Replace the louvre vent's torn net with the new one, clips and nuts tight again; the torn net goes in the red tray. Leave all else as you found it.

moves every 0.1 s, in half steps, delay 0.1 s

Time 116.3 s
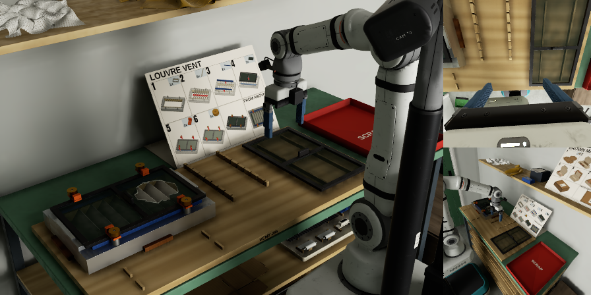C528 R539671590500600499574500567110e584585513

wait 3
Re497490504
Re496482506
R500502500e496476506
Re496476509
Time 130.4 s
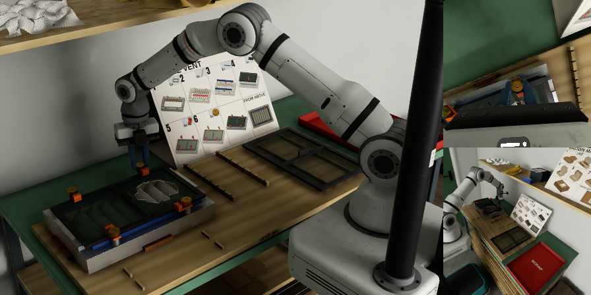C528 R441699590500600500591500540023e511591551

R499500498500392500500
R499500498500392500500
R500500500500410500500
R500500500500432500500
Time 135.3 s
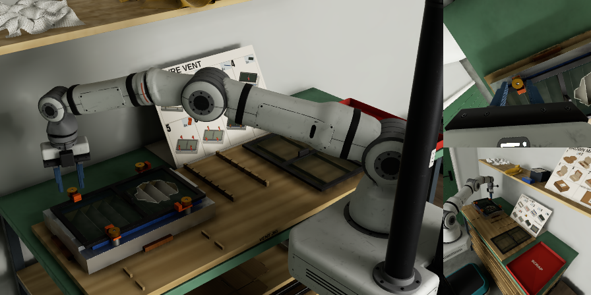C528 R402697558500600500595500530040e491621535

R500506500
hold
hold
hold
R500500500500500500460
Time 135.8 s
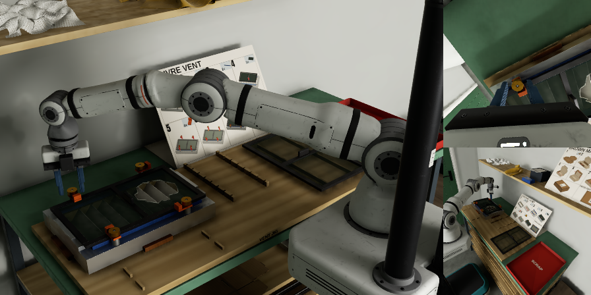C528 R402699559500600500596500527040e491622535

hold
hold
hold
hold
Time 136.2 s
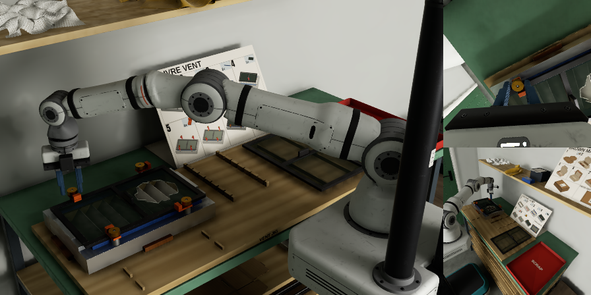C528 R402699559500600500596500527027e491622535

R500498500
hold
hold
R500498500500488500500
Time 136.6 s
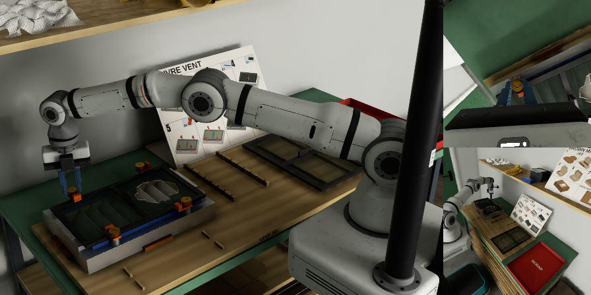C528 R402699559500600500596500527023e491622535

R500498500500470500500
R500498500502442499500
R500498500502416499500
R499498498502398499500
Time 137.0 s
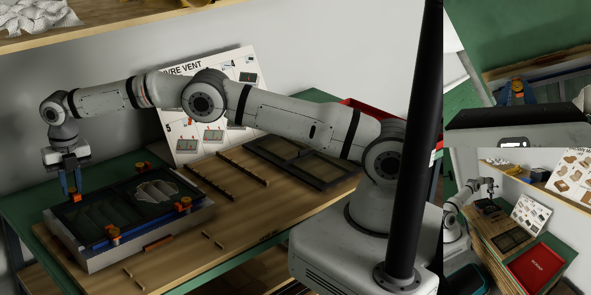C528 R402699559500600500585500553023e491622535

R499498498500390500500
R499498498502398499500
R499498498502420499500
R499498498500448500500
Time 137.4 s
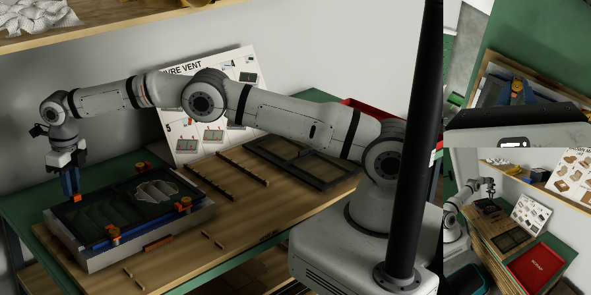C528 R402699559500600500528500596023e491622535

R499498498500476500500
hold
hold
R499498498500500500517
hold
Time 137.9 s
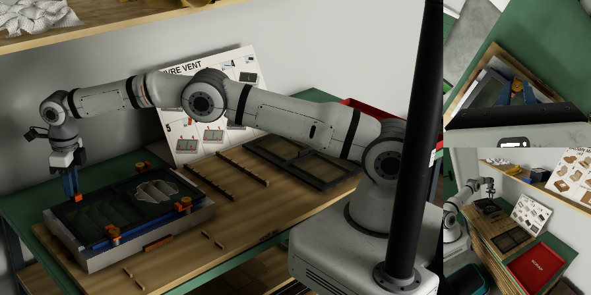C528 R402699559500600500512500599023e491622535

hold
hold
R501500502500496500500
R503500501500472500500
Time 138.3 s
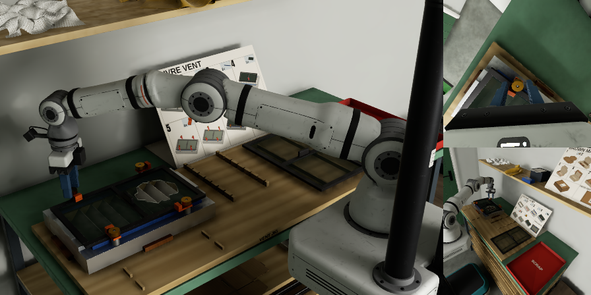C528 R402699558500600500511500599040e491622535

R503500501500442500500
R502500499502414499500
R500500500502398499500
R500500500500392500500
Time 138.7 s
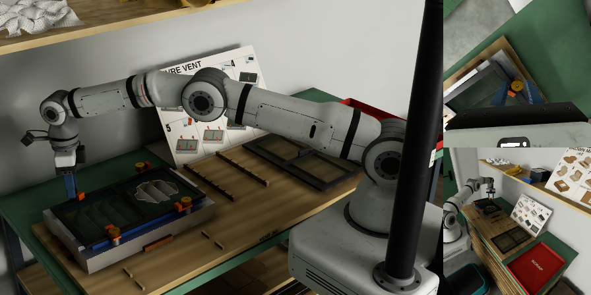C528 R402699559500600500475500597040e491621535

R500500500500394500500
R500498500500402500500
R500498500502414499500
R500500500500436500500
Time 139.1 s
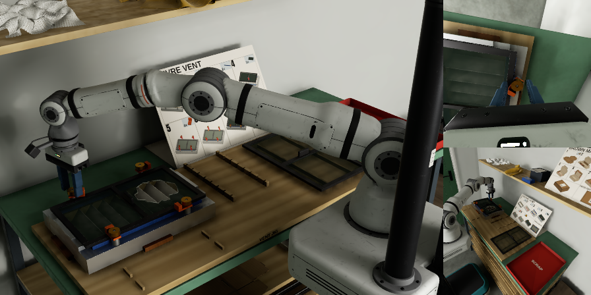C528 R402699559500600500416500554040e491621535

R502500499500458500500
R500500500500480500500
hold
R500500500
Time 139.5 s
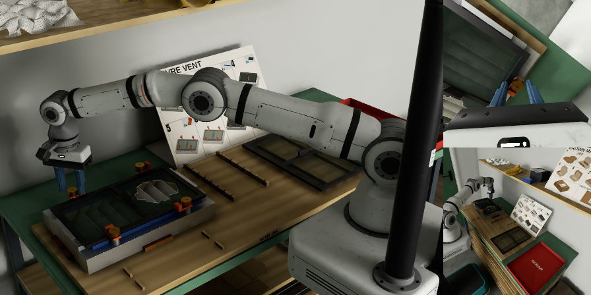C528 R402699559500600500403500523040e491621535

R502498499500500500500
R502498499
hold
R500498500500504500500
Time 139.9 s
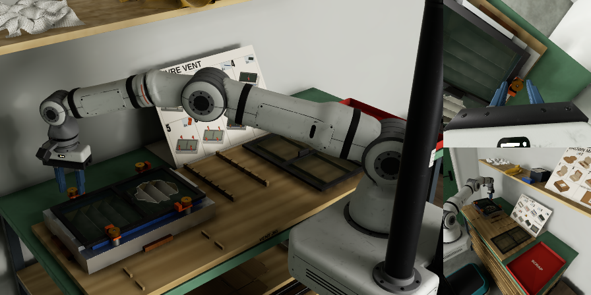C528 R403699558500600500403500523040e491621535

R500484500500524500500
R502470499500550500500
R511468486500574500500
R523476470500588500500
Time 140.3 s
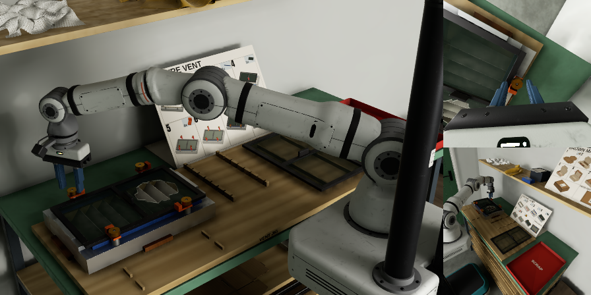C528 R402696559500600500408500539040e491620535

R541480448500598500500
R558486428500602500500
R570492413500604500500
R574496406498604501500
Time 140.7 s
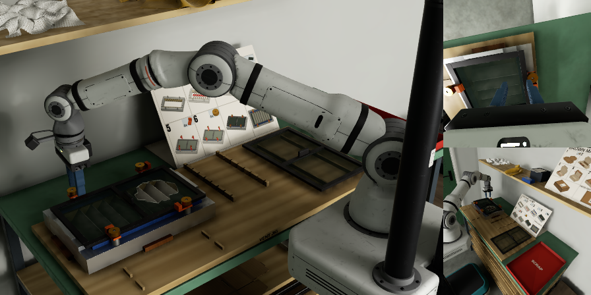C528 R410692549500600500453500588040e496602530

R575500406498606501500
R575502406498606501500
R573504409499606498500
R566506417499604498500
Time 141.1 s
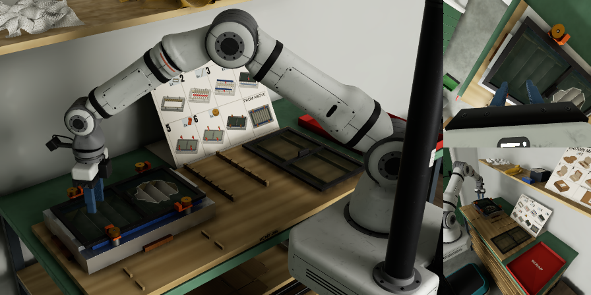C528 R425692530499600500525500597040e505584520

R550510439497602499500
R534514460498596501500
R515522481498584501500
R505528493499566498500
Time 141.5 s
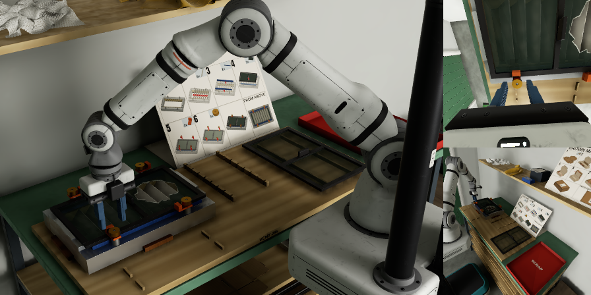C528 R436693516500600500583500556040e510577513

R499526498499540498500
R500518500
R500508500
hold
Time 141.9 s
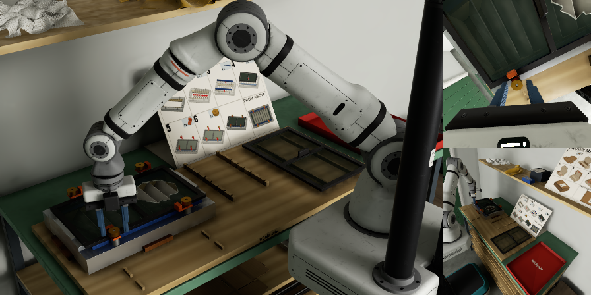C528 R436698515500600500596500527040e508580513

hold
hold
R500500500500500500460
hold
hold
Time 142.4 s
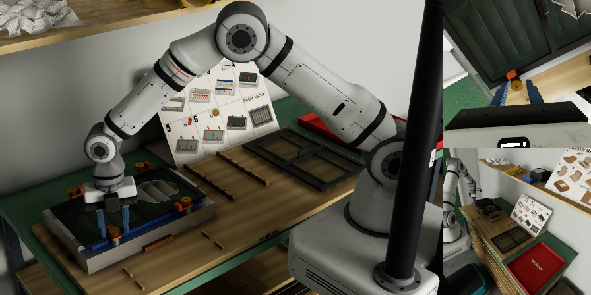C528 R437699515500600500596500527040e508580513

hold
hold
hold
R502498499500488500500
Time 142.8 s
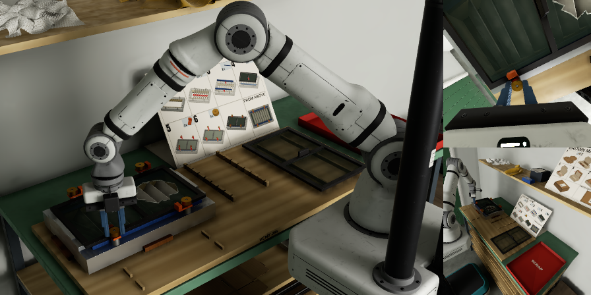C528 R436699515500600500596500527023e508580513

R500498500500470500500
R500498500500442500500
R500498500500416500500
R500498500500398500500
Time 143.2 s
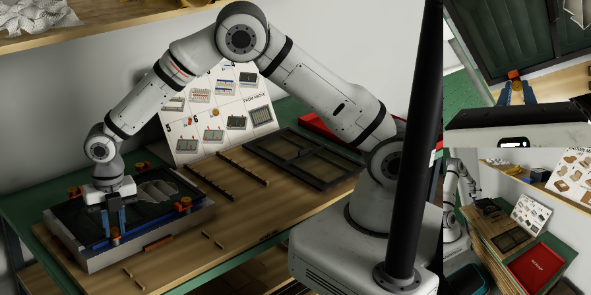C528 R436699515500600500588500547023e508580513

R500498500500390500500
R500498500500400500500
R500498500500420500500
R499498498500448500500
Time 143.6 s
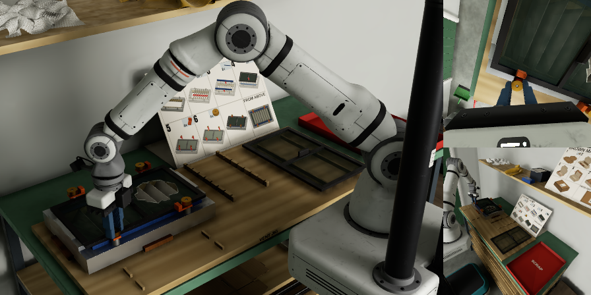C528 R436699515500600500535500594023e508580513

R499498498500474500500
hold
hold
R499498498500502500517
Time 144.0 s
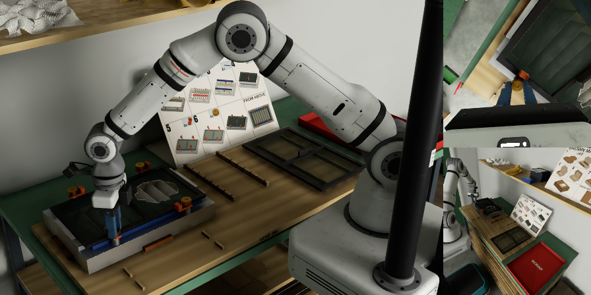C528 R436699515500600500511500599023e508580513

hold
hold
hold
R501502502500496500500
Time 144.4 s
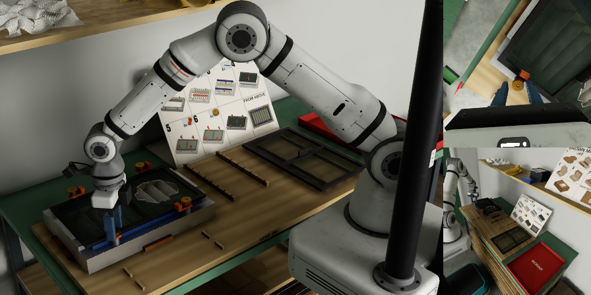C528 R436699515500600500511500599040e508580513

R501502502500472500500
R500500500502442499500
R500498500502414499500
R500500500500398500500
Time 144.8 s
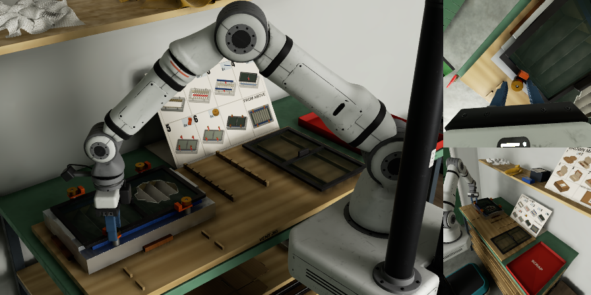C528 R436699515500600500492500600040e508580513

R502500499500392500500
R500500500500392500500
R500498500500402500500
R500500500500414500500
